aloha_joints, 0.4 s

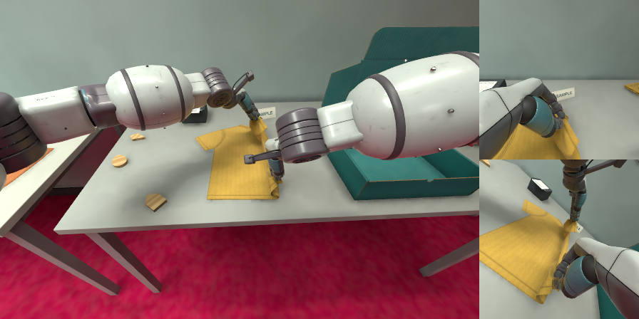R joints -35 132 59 133 51 -76 92, 631 -157 72, 0 -14 -99, 100 -3 0, 0, tips 22 53 151, 29 70 154, 6 66 152. L joints 121 25 -93 86 58 -43 91, 907 -128 121, 4 -60 -80, -100 -6 0, 0, tips 19 -54 151, 30 -69 154, 6 -69 153. Torso joints 335. Base. Head -5 42. Camera 247 -8 491, 74 -7 -67, -9 -100 0
[2.115, 0.440, -1.621, 1.503, 1.014, -0.743, 1.594, 0.00, 0.019, -0.054, 0.151, 0.030, -0.069, 0.154, 0.006, -0.069, 0.153, -0.609, 2.304, 1.029, 2.323, 0.898, -1.328, 1.608, 0.00, 0.022, 0.053, 0.151, 0.029, 0.070, 0.154, 0.006, 0.066, 0.152, 0.335, 0.000, 0.000, 0.000, -0.089, 0.734]

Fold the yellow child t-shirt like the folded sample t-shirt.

[2.116, 0.379, -1.625, 1.469, 0.991, -0.755, 1.632, 0.00, 0.024, -0.075, 0.142, 0.029, -0.054, 0.148, 0.007, -0.063, 0.151, -0.594, 2.223, 1.005, 2.332, 0.880, -1.299, 1.546, 0.00, 0.025, 0.073, 0.142, 0.029, 0.053, 0.147, 0.006, 0.062, 0.150, 0.335, 0.000, 0.030, -0.001, -0.090, 0.732]
